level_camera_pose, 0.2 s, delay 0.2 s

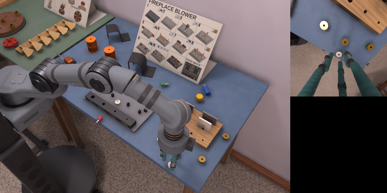R 66 899 447, 0 100 0, 81 0 59, 39. Base. Camera 940, -3 76 65, 100 3 0
R516725362500600500581500559039 B500500500

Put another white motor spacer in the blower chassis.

R517731361499600501581500559013
